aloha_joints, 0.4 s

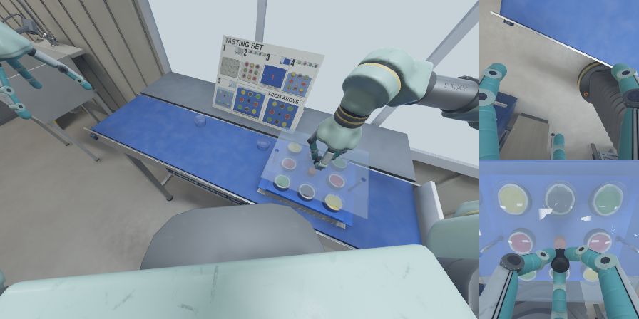R joints 97 61 -85 134 -120 117 5, 353 -262 127, 0 0 -100, -86 -50 0, 17, tips 0 -14 146, 14 9 146, -17 10 146. L joints 125 53 -112 68 -120 129 -100, 520 458 271, 0 0 -100, 39 -92 0, 142, tips 0 82 147, 71 -41 147, -71 -41 147. Torso joints 365. Base. Camera 99 -5 509, 58 -5 -81, -8 -100 0
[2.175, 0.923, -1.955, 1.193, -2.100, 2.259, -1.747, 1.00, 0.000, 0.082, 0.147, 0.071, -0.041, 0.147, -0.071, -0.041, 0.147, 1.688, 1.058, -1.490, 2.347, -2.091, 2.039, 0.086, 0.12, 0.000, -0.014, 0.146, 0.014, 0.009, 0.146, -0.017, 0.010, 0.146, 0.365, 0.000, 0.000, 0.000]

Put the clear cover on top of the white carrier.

[2.175, 0.924, -1.955, 1.194, -2.100, 2.258, -1.747, 1.00, 0.000, 0.082, 0.147, 0.071, -0.041, 0.147, -0.071, -0.041, 0.147, 1.661, 1.058, -1.499, 2.353, -2.113, 2.017, 0.101, 0.01, 0.000, 0.010, 0.131, -0.014, -0.007, 0.125, 0.013, -0.008, 0.125, 0.365, 0.000, 0.000, 0.000]
